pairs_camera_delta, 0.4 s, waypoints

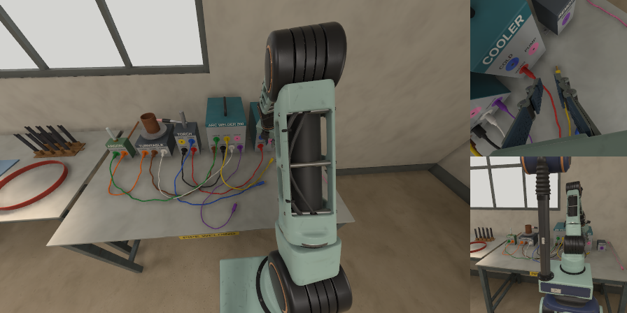R 182 -70 827, 22 38 90, 85 38 -37, 26. Base. Head -4 46. Camera 1481, 0 -70 -72

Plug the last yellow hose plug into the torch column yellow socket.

position x=+26 y=+66 z=+69 rotation rx=-0.2 ry=+1.5 rz=+1.1 | head pan=+0.1 tilt=+0.0
